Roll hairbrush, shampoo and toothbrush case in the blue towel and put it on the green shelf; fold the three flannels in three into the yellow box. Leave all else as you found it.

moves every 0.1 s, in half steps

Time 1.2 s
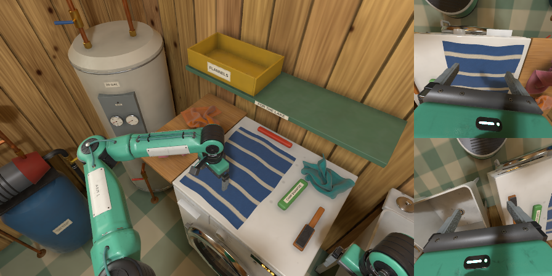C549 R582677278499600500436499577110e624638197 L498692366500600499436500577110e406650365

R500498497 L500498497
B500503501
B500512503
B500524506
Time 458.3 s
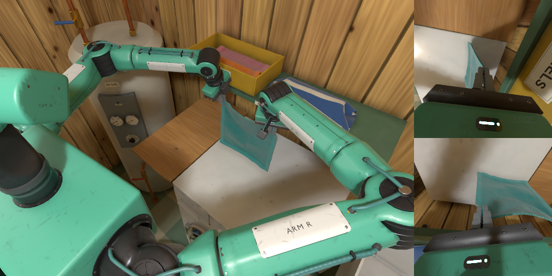C549 R552659392515595528407504538003e568594289 L510658433524595519562469572003e404606435

hold
hold
hold
hold
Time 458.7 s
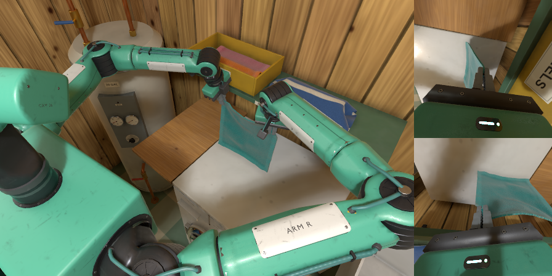C549 R552659392515595528407504538003e568594289 L510658433524595519562469572003e404606435

hold
hold
hold
hold
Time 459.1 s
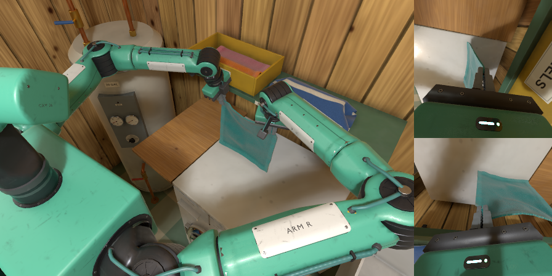C549 R552659392515595528407504538003e568594289 L510658433524595519562469572003e404606435

hold
hold
hold
hold
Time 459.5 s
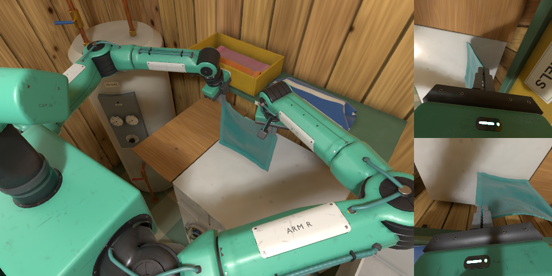C549 R552659392515595528407504538003e568594289 L510658433524595519562469572003e404606435

hold
hold
hold
hold
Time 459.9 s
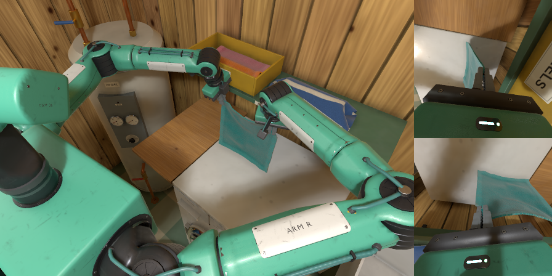C549 R552659392515595528407504538003e568594289 L510658433524595519562469572003e404606435

hold
hold
hold
hold
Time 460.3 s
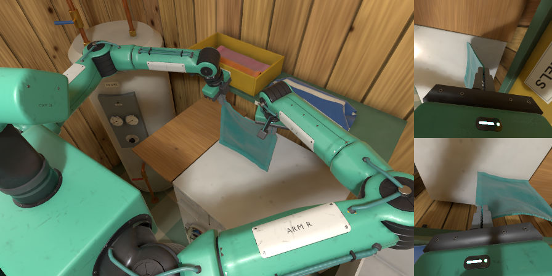C549 R552659392515595528407504538003e568594289 L510658433524595519562469572003e404606435

hold
hold
R437530432491498508500 L435532431494502508500e470506511
R381572367483498514500 L378576368486502514500e447526521
R375624360480498517500 L371628361482502516500e453562518
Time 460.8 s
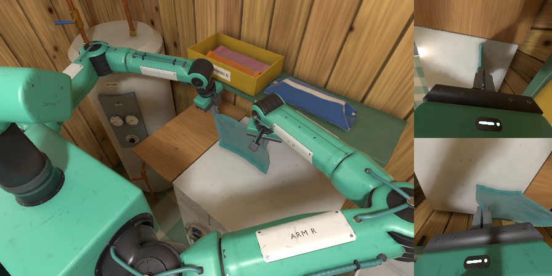C549 R540667379510597522407502537003e570596283 L498667419519597514564476573003e397608437

R393666382479498519500 L393668385480502517500
R413670404480498517500e508574512 L415672408480500517500
R429636423483500514500e504560517 L429640426484500516500
R443594440488500511500e501548514 L443598440488500511500
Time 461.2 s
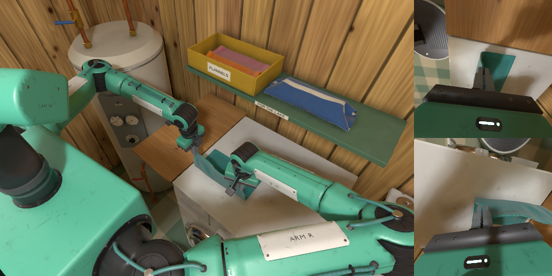C549 R521700357498600508407496537003e572611283 L479700398508600501566494575003e393627438

R459560455494498508500e499532510 L459564455491500508500
R478528476e499516507 L478530476
R492508494e499508504
hold
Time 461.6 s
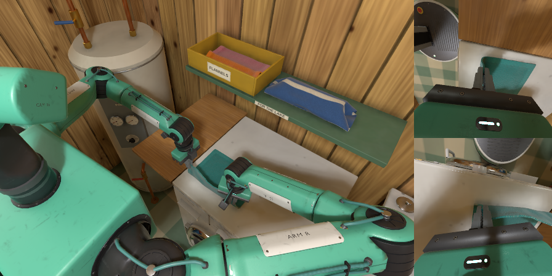C549 R515709351495600505407494536003e572615284 L473709392505600498566499575003e392632438

L499500502
hold
hold
hold
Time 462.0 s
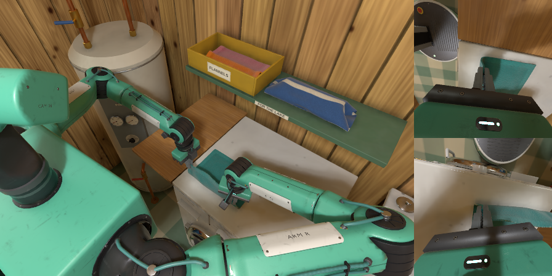C549 R516709351495600505407494536003e572615284 L473709392504600497566499575003e392632438

hold
hold
hold
hold
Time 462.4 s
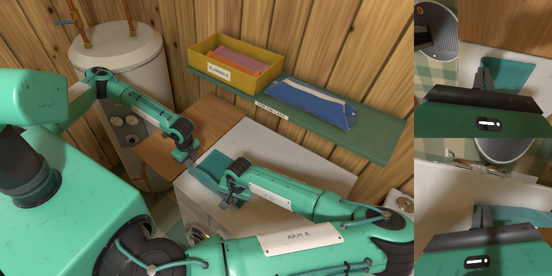C549 R516709351495600505407494536003e572615284 L473709392504600497566499575003e392632438

hold
hold
hold
hold
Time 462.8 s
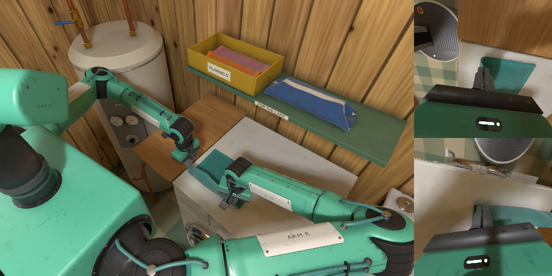C549 R516709351495600505407494536003e572615284 L473709392504600497566499575003e392632438

R500498503493500505500 L502498501493502505500
R505498507488500511500 L505498504487502513500
R510498513482500516500 L508500509482500516500
R511498515479498519500 L511500512479500519500
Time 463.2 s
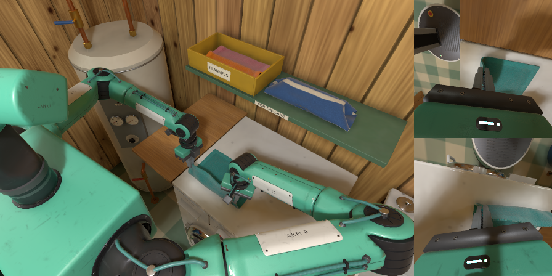C549 R517709352488599496408490537003e572615286 L475709393497599489566510574003e394633437

R512498517478498521500 L510500513478500521500
R513500516478500521500 L511500512478500521500
R513504516478500521500 L511506512478502521500
R513510516478498521500 L511512515478502521500
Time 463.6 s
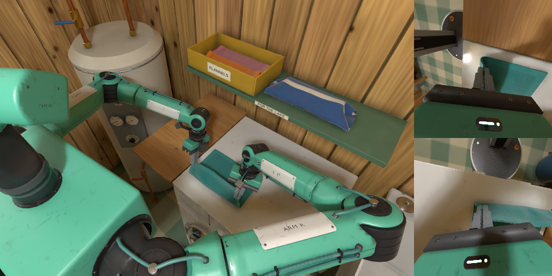C549 R520709356475595481409483539003e571618292 L477710396483595474564530571003e400637435

R514514517478498521500 L513516516478500521500
R513518519478500521500e486530548 L513520516476500519500
R514520517478500521500e483528551 L511524515476500519500
R513520516479500519500 L508526512478500521500
